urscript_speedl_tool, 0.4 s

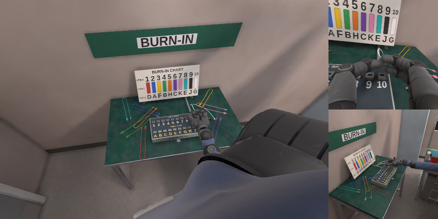R 227 846 681, -5 31 95, 99 -8 8, 1, tips 0 -14 160, 15 3 159, -15 15 161. Base. Head -35 50. Camera 952, 0 77 64, 100 0 0

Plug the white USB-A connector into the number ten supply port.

speedl(in_tool([0.000, 0.000, 0.000, 0.00, 0.00, 0.00]), a=5)
rq_move(255)
set_thumb([0.000, 0.000, 0.000])
set_index([0.000, 0.000, 0.000])
set_middle([0.000, 0.000, 0.000])
set_base([0.000, 0.000, 0.000])
set_head([0.00, 0.00])
